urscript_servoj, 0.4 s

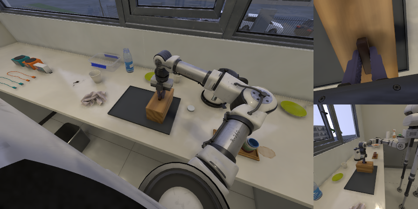R joints 26 97 -85 105 -83 92 -104, 675 226 133, 1 1 -100, 8 -100 -1, 16. Torso joints 561. Base. Camera 240 35 599, 59 30 -75, 45 -89 0
servoj([0.4493, 1.6845, -1.4901, 1.8403, -1.4457, 1.6085, -1.8229])
rq_move(219)
set_torso([0.561])
set_base([0.000, 0.000, 0.0000])

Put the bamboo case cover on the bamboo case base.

servoj([0.5092, 1.7390, -1.4167, 1.8545, -1.3710, 1.6597, -1.7757])
rq_move(255)
